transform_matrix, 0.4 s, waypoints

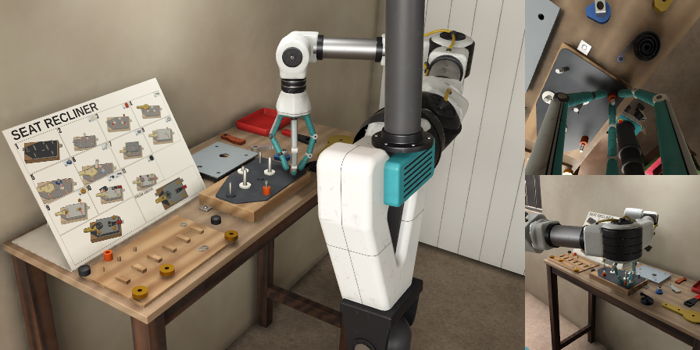R 433 -385 48, -3 -1 -100, -100 -9 3, 24, tips 0 -19 199, 16 9 199, -16 9 199. Base. Camera -307 791 708, 52 -73 -44, -81 -58 1
matrix: 0.092 -0.995 -0.034 0.433 -0.996 -0.092 -0.007 -0.385 0.004 0.035 -0.999 0.048; gripper: 0.024; thumb: 0.000 -0.019 0.199; index: 0.016 0.009 0.199; middle: -0.016 0.009 0.199
base: 0.000 0.000 0.000

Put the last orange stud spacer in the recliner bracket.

matrix: 0.092 -0.995 -0.034 0.432 -0.996 -0.092 -0.007 -0.385 0.004 0.035 -0.999 0.066; gripper: 0.028; thumb: 0.000 -0.020 0.199; index: 0.018 0.010 0.199; middle: -0.018 0.010 0.200
